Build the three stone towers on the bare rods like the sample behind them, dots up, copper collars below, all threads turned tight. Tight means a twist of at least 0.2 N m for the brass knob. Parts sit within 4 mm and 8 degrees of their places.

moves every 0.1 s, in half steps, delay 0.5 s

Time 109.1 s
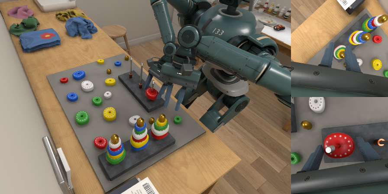C544 R515658421465588470435500576077e514559489 L526615357485591462407500537025e599577341

R457382516502516499505
R426408531502526499500
R403440543502534499500
R391476550502538499500
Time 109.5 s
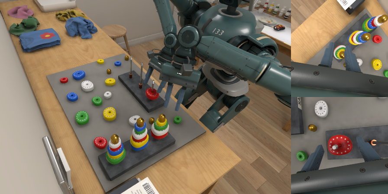C544 R514645421465588470435500576077e515554494 L526615357485591462407500537025e599577341

R387500552502540499500
R385522553502542499500
R387532552502542499500
R391540550500540500500
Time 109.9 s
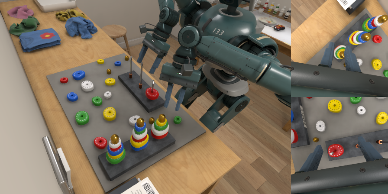C544 R503622426462589475446500584082e517547507 L526614357485591462407500537025e599577341

R393546551500538500500e462550505
R395552550500538500500e452568508
R397558549502538499500e455572501
R400560547500536500500e461572496
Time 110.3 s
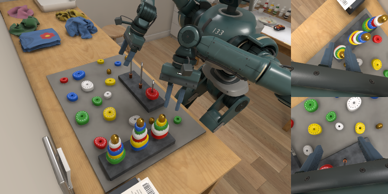C544 R479623437458590488474500597082e513550514 L526615357485591462407500537025e599577341

R400564547500536500500e467574488
R402566546499536498500
R406568544499534498500
R413566537500532500500e483582464
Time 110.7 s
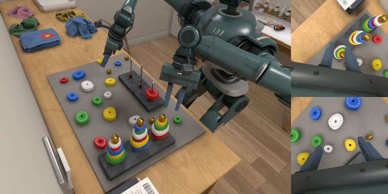C544 R456633448457590501503500600082e505561515 L526614357485591462407500537025e599577341

R425564534500528500500e488584461
R449552523500520500500
R470534512499510503500
R487514500499504503500
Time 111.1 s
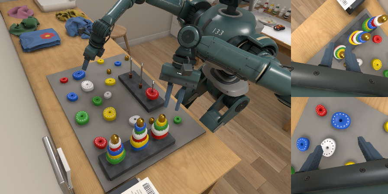C544 R435647459461591512530500596082e498577512 L526614357485591462407500537025e599577341

hold
hold
hold
hold
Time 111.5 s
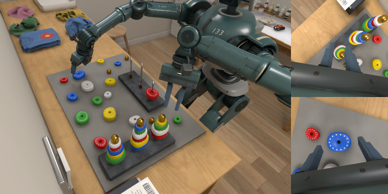C544 R421660466465592519547499588082e495593504 L526614357485591462407500537025e599577341

hold
R499516498
R499532498
R499542498
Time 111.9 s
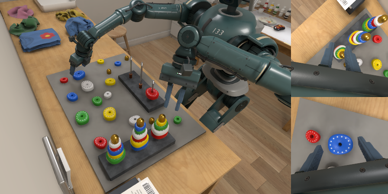C544 R420660466464591520548500588082e495596502 L526615357485591462407500537025e599577341

R499540498
R499532498
R499520498500500500460
R499508498500500500460
R500502500500500500460
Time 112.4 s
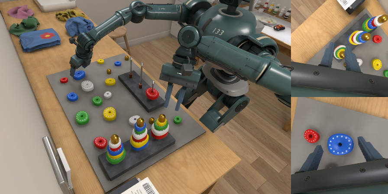C544 R420664465464591520548500588082e495598502 L526615357485591462407500537025e599577341

R501502502500500500460
R501502502500500500490
R501502502500500500490
R501500502500500500490
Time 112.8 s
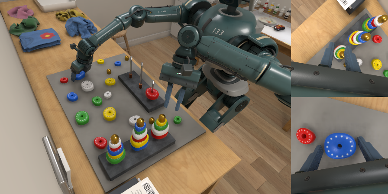C544 R419670465464591520548500588077e495602500 L526615357485591462407500537025e599577341

R503486501500498500500
R506468499500496500500
R527442495500486500500
R552428490500476500500
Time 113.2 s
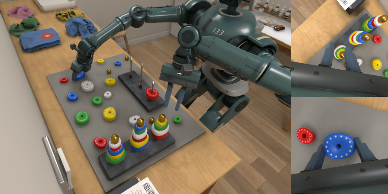C544 R419670465464591519548500588066e495602500 L526615357485591462407500537025e599577341

R569424490500468500500
R582428488499462498500
R588434487499458498500
R592438485499456498500
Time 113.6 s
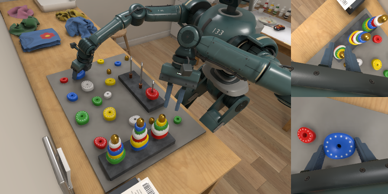C544 R420668465464591519546500589066e495599502 L526615357485591462407500537025e599577341

R593442484500456500500
R593444484500456500500
R596446485500456500500e524462544
R596448485501454497500e524464540
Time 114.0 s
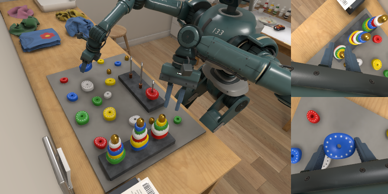C544 R434653463460591510525500597066e495583517 L526615357485591462407500537025e599577341

R598448484501454497500
R598450484499454498500
R601454485500454500500
R601456485500454500500
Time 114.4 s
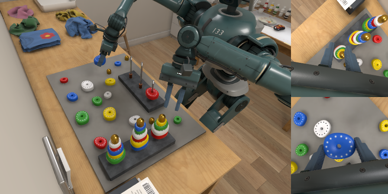C544 R454641460459591497493500600066e500573530 L526615357485591462407500537025e599577341

R593462487500458500500
R582470488499462498500e514486513
R561484490499472498500e509490509
R537494494500482500500e505496504
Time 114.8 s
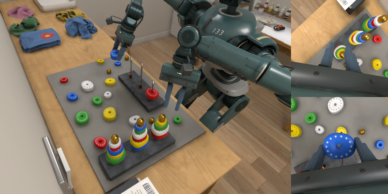C544 R474630456463591484461500592066e504567538 L526615357485591462407500537025e599577341

R517500498e501500502
R506500499500496500500
hold
hold
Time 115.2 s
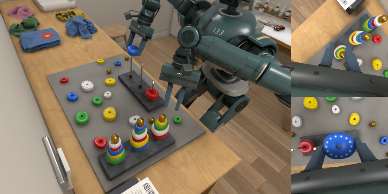C544 R494623454469591473435500576066e507563542 L526615357485591462407500537025e599577341

R502500487
R506502474
R511502458
R514504449
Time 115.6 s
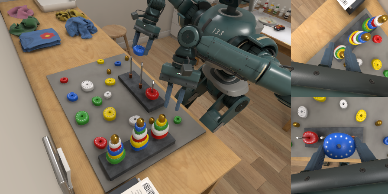C544 R499622453471591471428500570066e508563543 L526614357485591462407500537025e599577341

R510506456
R507508467
R504512482499498498500
R503516494
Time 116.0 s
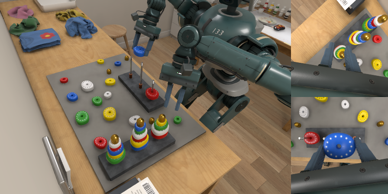C544 R500622450472591471428500570066e507562540 L526614357485591462407500537025e599577341

R502518499e500500496
R502522499
R500530500
R501544502
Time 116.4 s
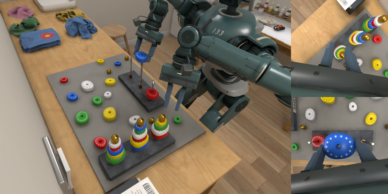C544 R502624441471591471428500570066e506561530 L526615357485591462407500537025e599577341

R501558502
R503566501
R503572501
R503572501e484526479
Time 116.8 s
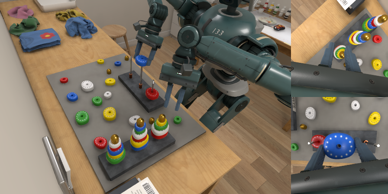C544 R502628440472591471428500569066e505562528 L526615357485591462407500537025e599577341

R501568502e487526480
R501558502e488526482
R502542499
R502526499500500500510
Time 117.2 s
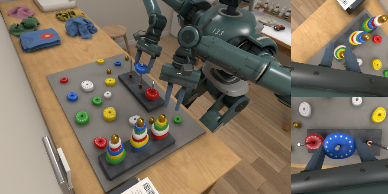C544 R502640440472591471428500569066e502567525 L526615357485591462407500537025e599577341

hold
R501502502
hold
R500500500
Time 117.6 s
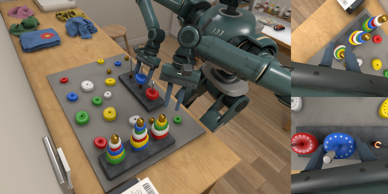C544 R502655440472591471428500569066e499573521 L526615357485591462407500537025e599577341

hold
hold
R500482500
R500456500
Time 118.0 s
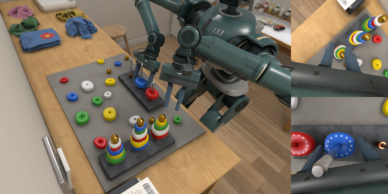C544 R502658440472591471428500569076e498575520 L526615357485591462407500537025e599577341

R497422499
R491396500e526450531
R473390501500502500500e526454536
R449404502500504500505e518474533
R415442502500506500500e503498523
R389482505500508500500
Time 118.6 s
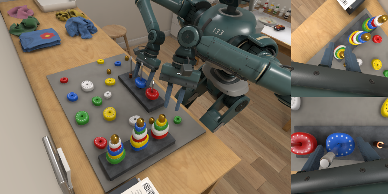C544 R503654440472591471428500569076e499573521 L526615357485591462407500537025e599577341

R378520506500508500500
R374542506501508502500
R378558504501508502500
R384566503501508502500
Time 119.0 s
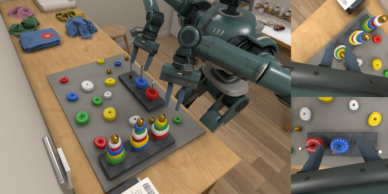C544 R497632440472591471429500570077e504564528 L526614357485591462407500537025e599577341

R389574505500508500500
R394578505498508501500e481554465
R406578503499508503500
R420572502499506503500
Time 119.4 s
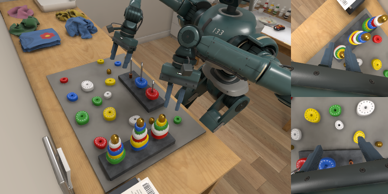C544 R472633442470592473433500574081e500571529 L526614357485591462407500537025e599577341

R446556502499504503500
R470536500
R487518498
hold
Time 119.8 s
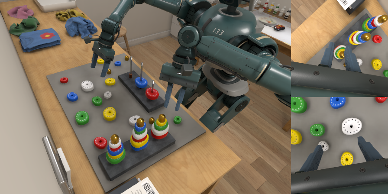C544 R448648443470592474437501578081e496583523 L526615357485591462407500537025e599577341

hold
hold
R500516500
R500532500
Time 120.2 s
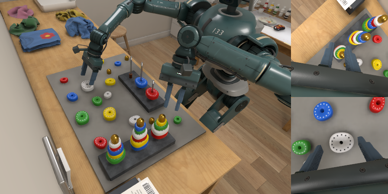C544 R435660444468591475440500580081e494592517 L526614357485591462407500537025e599577341

R502542499
R501540497
R500532500
R500520500500500500460
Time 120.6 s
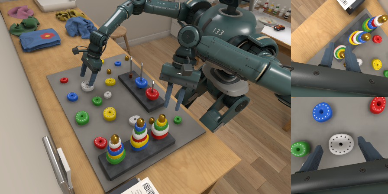C544 R435661443467591475440500580081e494592517 L526614357485591462407500537025e599577341

R500510500500500500460
R500504500500500500460
R502502499500500500460
R502498499500500500490
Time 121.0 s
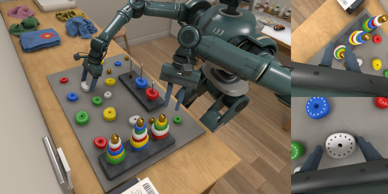C544 R435669443467591475440500580081e493596516 L526615357485591462407500537025e599577341

R502484499499500498490
R500462500500500500490
R506426499
R519398497
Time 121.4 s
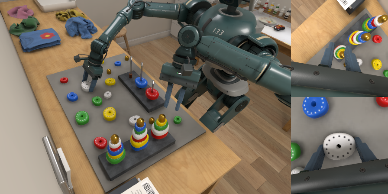C544 R435671443467591475440500580068e493598515 L526614357485591462407500537025e599577341

R542390493
R568400491e516426521
R587410489501502497500e520428521
R598418488
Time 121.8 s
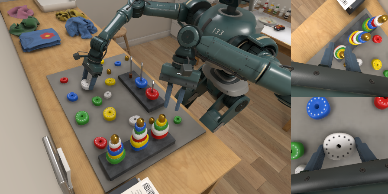C544 R435666443467591475440500580068e493596516 L526615357485591462407500537025e599577341

R606428486
R609438487500500500500
R614444484
R619452484
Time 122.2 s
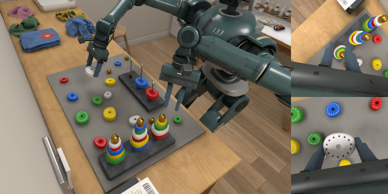C544 R446643442467591475440500580068e496583521 L526615357485591462407500537025e599577341

R620460483499502498500e527450488
R623470484e530450479
R626482485
R624498486
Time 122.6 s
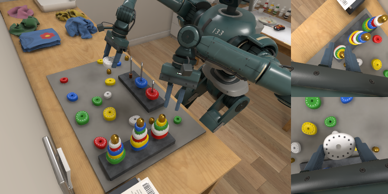C544 R469629439467591476440500580068e500570525 L526614357485591462407500537025e599577341

R603524485
R580546489
R545548494
R520536499
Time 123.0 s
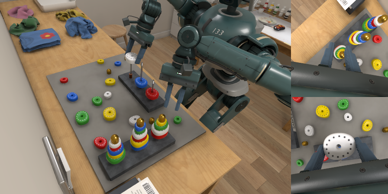C544 R495621435467591476441500581068e506559523 L526614357485591462407500537025e599577341

R506518499
R500506500
hold
hold
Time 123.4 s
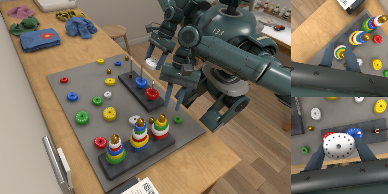C544 R515627433467591476441500581068e510554514 L526615357485591462407500537025e599577341

R500500487
R499502473e505498472
R498506458e507500458
R497508452
R498510458
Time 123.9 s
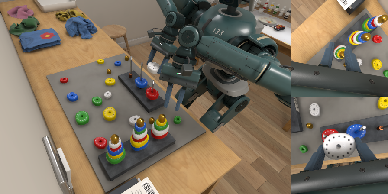C544 R516631433467591476441500581068e509556512 L526615357485591462407500537025e599577341

R499510469
R499514485
R500518496
R500520500
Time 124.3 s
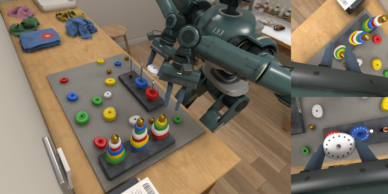C544 R516632427467591476441500581068e510556506 L526614357485591462407500537025e599577341

R501524502
R503536501
R503548501
R500556500
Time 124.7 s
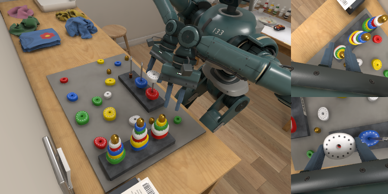C544 R515634421467591476441500581068e510558500 L526615357485591462407500537025e599577341

R500556500
R503542501
R503526501500500500510e501508488
R501512502e503500494
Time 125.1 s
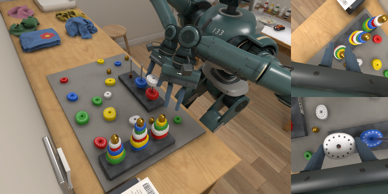C544 R515640421467591476441500581068e509560498 L526615357485591462407500537025e599577341

hold
R500500500
hold
hold
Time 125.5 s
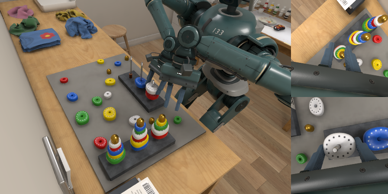C544 R515652420467591476441500581068e507565493 L526615357485591462407500537025e599577341

hold
R500480500 L483502507500506500500
R498456501 L462508514498512501500
R493420508500504500500 L432524525496520502500
R486394517500508500500 L408540536495528503500
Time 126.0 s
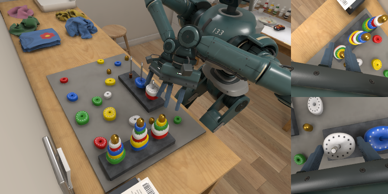C544 R515653420467591476441500581078e508565493 L526615357485591462407500537025e599577341

R474388537500516500500 L393550542495534503500
R464398556502524499500 L389554544496534505500
R452414576502532499500e516464580 L389556544496534505500
R444432589500538500500 L389558544497536506540
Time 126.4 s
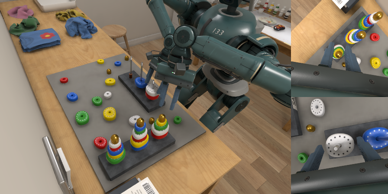C544 R515647421467591476442500581078e508563494 L521616358483591462409500542025e596577341

R439450598501540502500 L389560544497536506540
R437462602503540501500 L390562545495534507540e431528544
R434474606502540499500 L392564544495534507540
R433484608500540500500 L392562544497534506538
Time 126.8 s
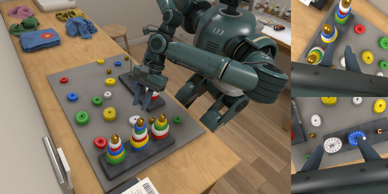C544 R509624430464591481453500588078e511555508 L498626367472589464422501562025e580578347

R434490610501538502500e514512581 L391564543498534505500
R434496610503536501500e516516576 L394566543498534508500
R434500610503534501500e513526575 L404564540498532508500
R434504613503530501500e512532573 L414560535499528507500
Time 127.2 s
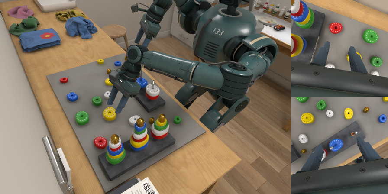C544 R497613451460591492480500598078e513551527 L475639377461587470440501580048e564584355

R439504606501522502500e514534568 L440546523500520504500
R445506593501518502500e508544562 L466532514500512504500
R459504567e500544543 L485514506
R473504542502504499500e499532528
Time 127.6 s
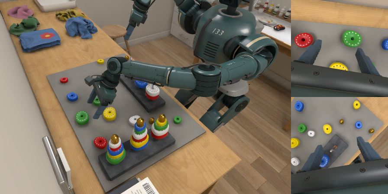C544 R483612475460592503508500600078e516554545 L452653386451585479462500592082e550594368

R487502518
hold
L499500498
hold
